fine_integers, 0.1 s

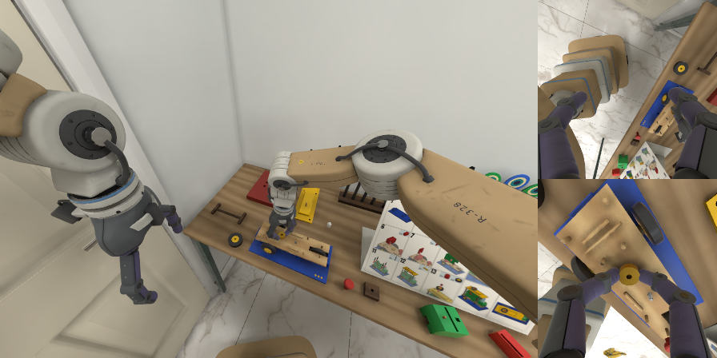R 443 -97 833, 0 -1 -100, 34 -94 1, 18, tips 0 -16 145, 0 19 146. L 270 150 1095, 1 0 -100, 100 -8 1, 100, tips 0 59 146, 0 -58 146. Base. Head -7 41. Camera 104 -9 1400, 75 -9 -66, -12 -99 0
44339,-9739,83303,30843,5380,-6,1796,0,-1554,14541,0,1902,14615,26968,15017,109469,23110,21225,59,10040,0,5899,14581,0,-5801,14624,0,0,0,-1240,7137

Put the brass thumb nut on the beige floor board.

44378,-9741,83149,31220,-2918,-22,239,0,1604,12688,0,-2600,11661,26958,15028,109469,23119,21233,81,10031,0,5931,14579,0,-5788,14627,1,5,2,-1240,7137
